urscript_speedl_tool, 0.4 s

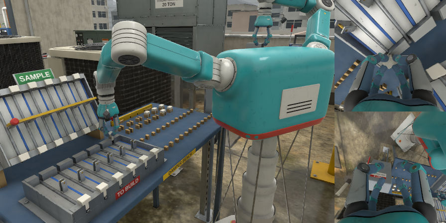R 467 92 1247, -1 100 0, -90 0 -43, 40, tips 0 -27 123, 26 0 123, 0 26 123, -26 0 123. L -233 402 879, 1 100 -1, -55 0 -83, 20, tips 0 16 122, 14 0 122, 0 -18 123, -14 0 122. Base. Camera 488, 0 34 94, 100 1 0

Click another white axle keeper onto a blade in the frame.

speedl(in_tool([0.001, 0.000, 0.000, 0.00, 0.00, 0.00]), a=5) # right
rq_move(174) # right
set_thumb([0.000, 0.000, 0.000]) # right
set_index([0.000, 0.000, 0.000]) # right
set_middle([0.000, 0.000, 0.000]) # right
set_ring([0.000, 0.000, 0.000]) # right
speedl(in_tool([0.001, 0.000, 0.058, 0.00, 0.00, 0.01]), a=5) # left
rq_move(244) # left
set_thumb([0.000, 0.000, 0.000]) # left
set_index([0.000, 0.000, 0.000]) # left
set_middle([0.000, 0.000, 0.000]) # left
set_ring([0.000, 0.000, 0.000]) # left
set_base([0.000, 0.000, 0.000])
